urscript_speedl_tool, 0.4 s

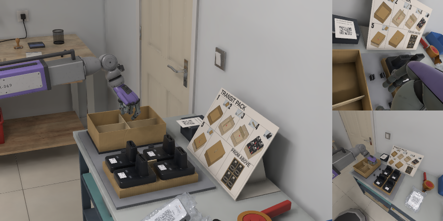R -139 768 1740, -13 98 15, 88 18 -43, 36, tips 15 22 122, 23 73 123, 7 73 122, -9 31 78, -18 32 70. Base. Camera 945, 1 40 92, 100 -2 0

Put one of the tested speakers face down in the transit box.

speedl(in_tool([-0.090, 0.069, -0.024, 0.03, 0.28, 1.51]), a=5)
rq_move(155)
set_thumb([0.000, 0.000, 0.000])
set_index([0.000, 0.000, 0.000])
set_middle([0.000, 0.000, 0.000])
set_ring([0.000, 0.000, 0.000])
set_little([0.000, 0.000, 0.000])
set_base([0.000, 0.000, 0.000])
